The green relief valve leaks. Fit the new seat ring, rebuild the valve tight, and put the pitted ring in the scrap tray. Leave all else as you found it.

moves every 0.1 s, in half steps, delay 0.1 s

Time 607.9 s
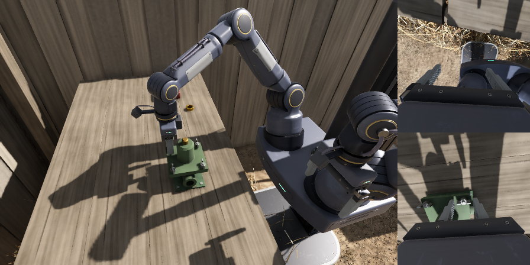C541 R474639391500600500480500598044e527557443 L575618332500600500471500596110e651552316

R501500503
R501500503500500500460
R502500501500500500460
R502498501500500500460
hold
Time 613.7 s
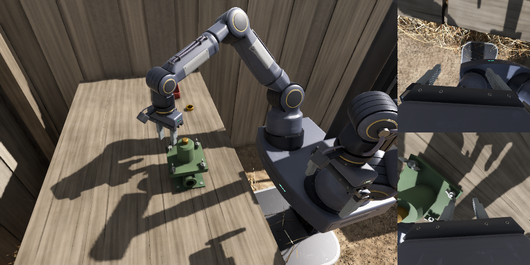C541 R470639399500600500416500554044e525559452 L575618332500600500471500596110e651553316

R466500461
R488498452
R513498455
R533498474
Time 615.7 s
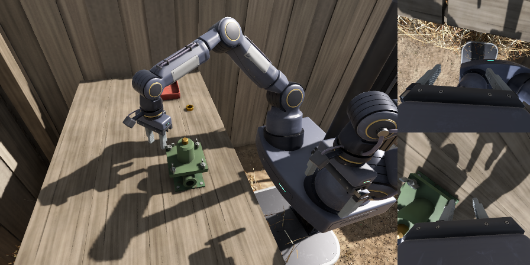C541 R463639393500600501416500554044e519564445 L575618332500600500471500596110e651552316

R546498489
R541498494
R528498494
R520500505
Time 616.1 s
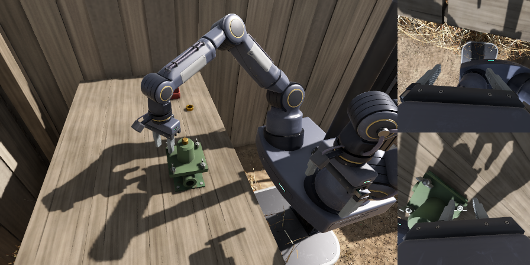C541 R471639389500600500416499554044e522561445 L575618332500600500471500596110e652552316

R516498517
R510498516
hold
hold
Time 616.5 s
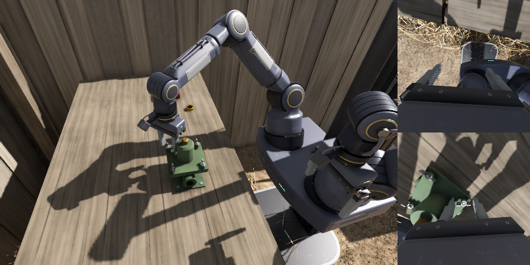C541 R474639391500600500416500554044e524559447 L575618332500600500471500596110e651552316

R502498501500500500474
hold
hold
hold
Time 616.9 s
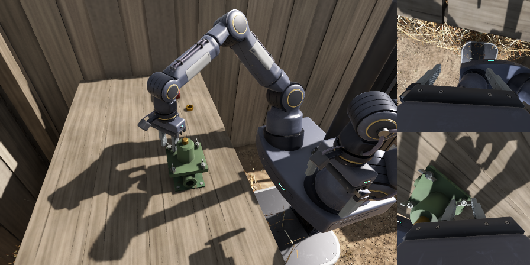C541 R474639391500600500416500554034e524559447 L575618332500600500471500596110e651552316

hold
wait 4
R502494501
R502492501
hold
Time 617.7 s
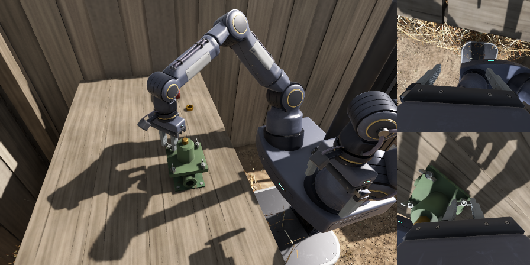C541 R474638391500600500416500554033e524559447 L575618332500600500471500596110e651552316

hold
R501498503
hold
R502492501
R502484501
R490476511500510500500
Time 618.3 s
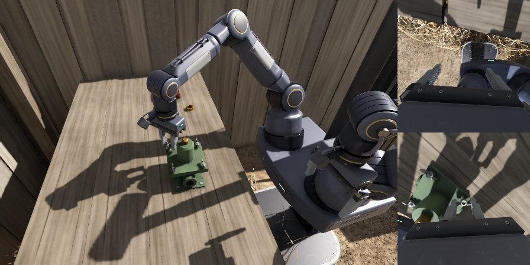C541 R474636391500600500416500554033e525559447 L575618332500600500471500596110e651552316

R471474528500526500500
R454496544500542500500
R444532555498556499500
R444560555500564500500
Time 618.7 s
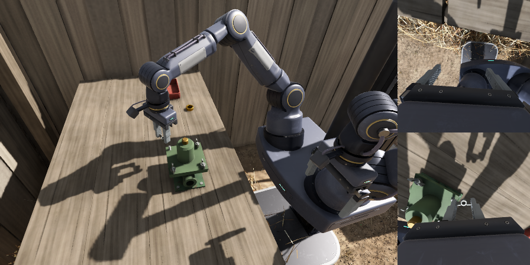C541 R466635398500600500430500572033e524559448 L575618332500600500471500596110e651552316

R456572543499566502500
R474568525499558502500
R488560514500548500500e481522497
R496548507502532501500e485518499
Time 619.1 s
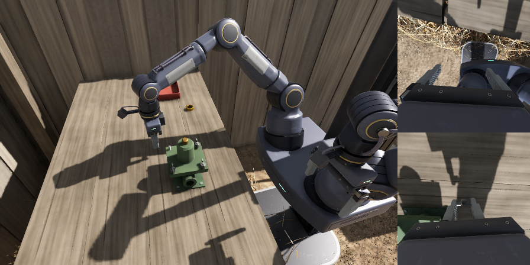C541 R458650406500600500470500595033e519565448 L575618332500600500471500596110e651552316

R501538503501514503500e490514497 Le499504493
R501520498
R503508499500500500500
hold
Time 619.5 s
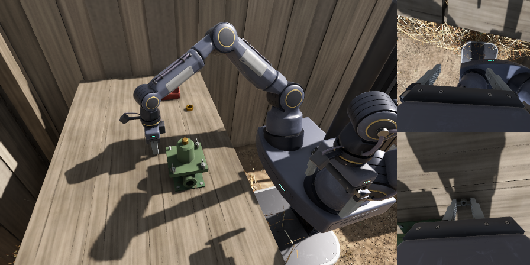C541 R457657406500600500480500598033e517568447 L575618332500600500471500596110e651553315

hold
R502498501498500499511
hold
hold
hold
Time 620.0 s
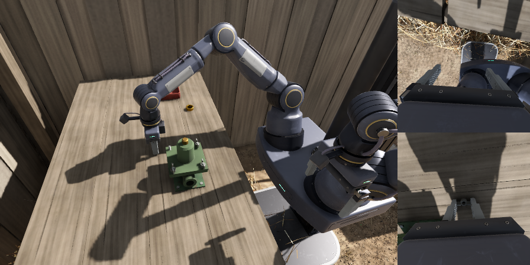C541 R458657406500600500481500598033e517568448 L575618332500600500471500596110e651553315

hold
hold
R502490501
R502472501
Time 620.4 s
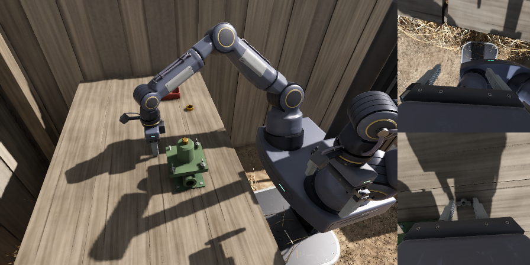C541 R458657406500600500481500598044e517568448 L575618332500600500471500596110e651553315

R504444497
R511416492
R524400483
R541396471
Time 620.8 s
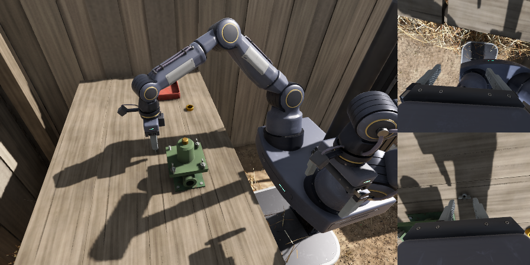C541 R458646405500600500481500598044e520564448 L575618332500600500471500596110e651553315

R556404459
R571414448
R583428441
R590446435
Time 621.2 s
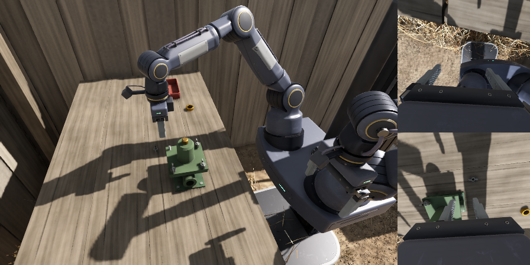C541 R470625396500600500481500598044e529555446 L575618332500600500471500596110e651553315

R593468430
R596490427
R591518434
R573550447
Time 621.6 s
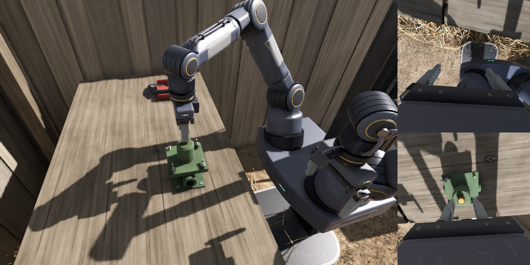C541 R490618381500600500481500598044e538549443 L575618332500600500471500596110e651553315

R553570461
R530576479e483510485
R512566495e480512490
R504558500e482512491
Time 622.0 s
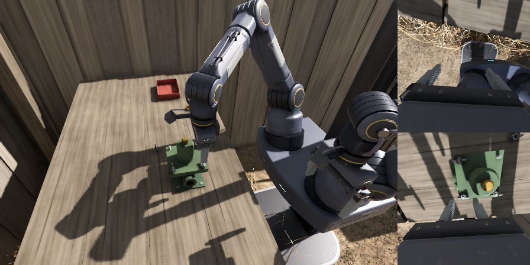C541 R502631372500600500481500598044e537549438 L575618332500600500471500596110e651553315

R502538501500500500460
R502516501500500500460
R501500503499500502460
R501498503
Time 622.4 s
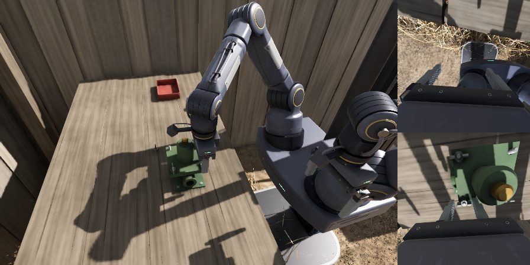C541 R502640372500600500481500598044e534551437 L575618332500600500471500596110e651553315

hold
R500498500500500500466
hold
hold
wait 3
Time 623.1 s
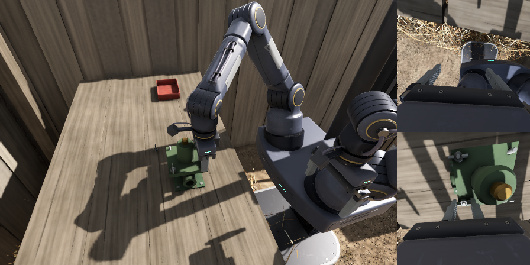C541 R502640372500600500481500598033e535551437 L575618332500600500471500596110e651553315

hold
R500498500500454500500
R500498500500410500500
R502498501500396500500
R502498501500400500511
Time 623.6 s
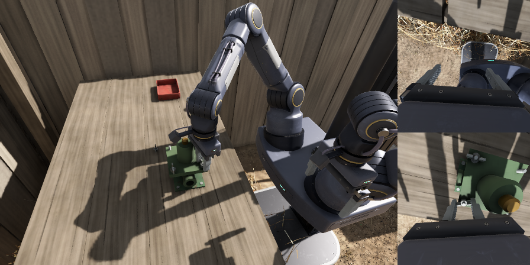C541 R502640372500600500442500582033e533552438 L575618332500600500471500596110e651553315

R502498501500436500500
R500498500500478500500
R500498500500496500500
hold
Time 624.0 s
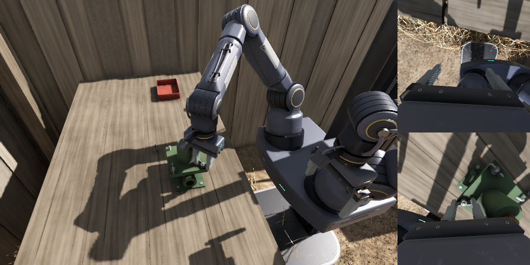C541 R502640372500600500416500554041e531554440 L575618332500600500471500596110e651553315

hold
R504500504
R511500514
R518498522
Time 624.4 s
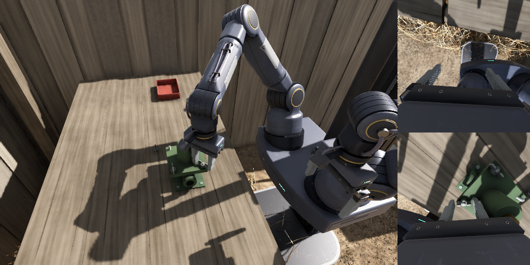C541 R502640372500600500416500554044e531554440 L575618332500600500471500596110e651553315

R521498512
R516498495
R496500471
R481500457
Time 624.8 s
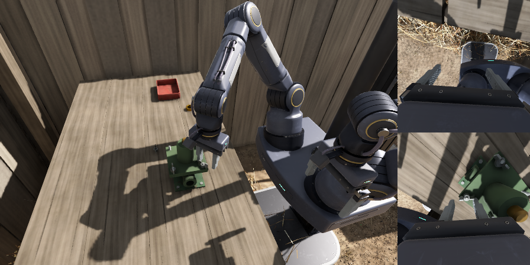C541 R506640373500600500416500554044e532552442 L575618332500600500471500596110e651553315

R490498448
R509498455
R530498475e500502487
R544498497
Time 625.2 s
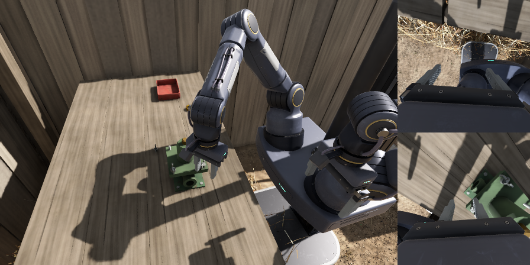C541 R505640364500600501416500554044e530555434 L575618332500600500471500596110e651553315

R545498522
R535498542
R514498549
R490498547
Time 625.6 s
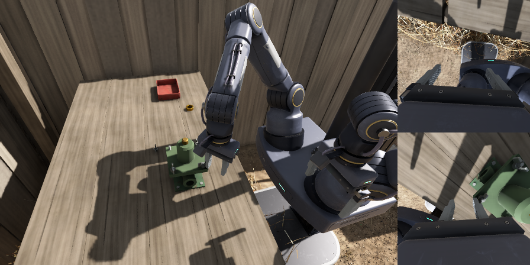C541 R513640369500600500416500554044e533552438 L575618332500600500471500596110e651553315

R470498530
R458498508
R455498482
R464498460
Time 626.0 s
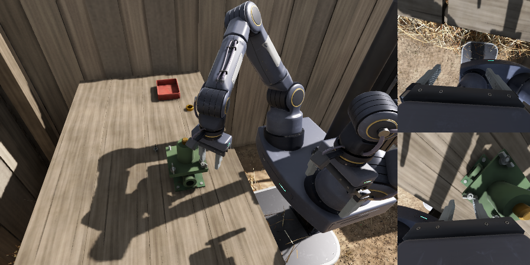C541 R506640373500600500416500554044e533552442 L575618332500600500471500596110e651553315

R486500451
R511500456
R533498474
R545496495
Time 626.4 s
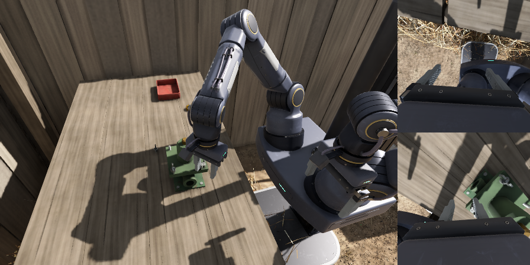C541 R505640364500600501416500554044e529556434 L575618332500600500471500596110e651553315

R545496522
R535498542
R515498550
R490498547
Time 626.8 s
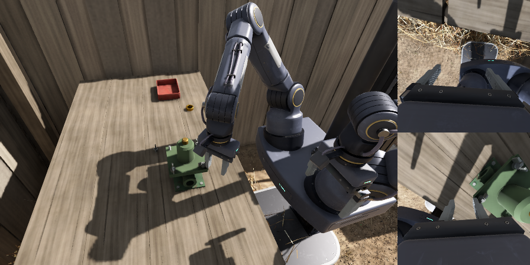C541 R513640369500600500416500554044e533552438 L575618332500600500471500596110e651553315

R470500530
R458500508
R458498481
R464498460
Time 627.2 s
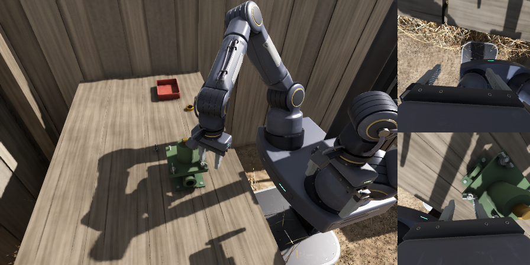C541 R506639373500600500416500554043e533552441 L575618332500600500471500596110e651553315

R488498452e479522465
R512500457
R533498474
R545498495
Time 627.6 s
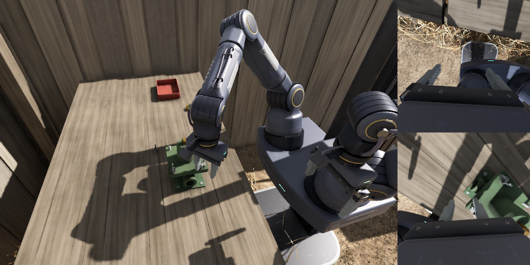C541 R505639364500600500416500554044e529556434 L575618332500600500471500596110e651553315

R545498522
R533498541
R514498549
R491498545
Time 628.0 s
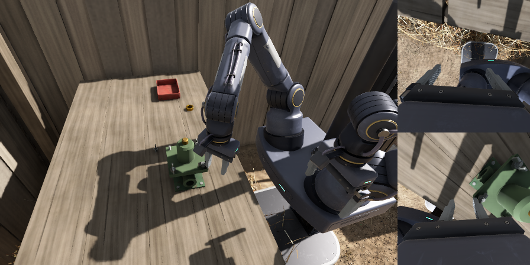C541 R513639369500600500416500554044e533552438 L575618332500600500471500596110e651553315

R470498530
R458498508
R457498483
R462498463
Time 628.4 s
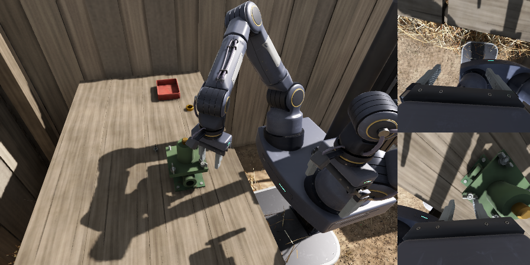C541 R506639373500600500416500554043e533552442 L575618332500600500471500596110e651553315

R479500470
hold
R502498501
hold
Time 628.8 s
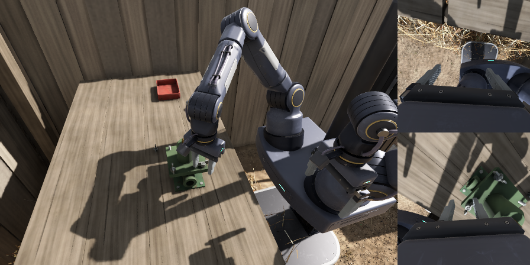C541 R502639368500600500416500554044e530555437 L575618332500600500471500596110e651553315

R503498499
R509498482
R519498467
R534498477
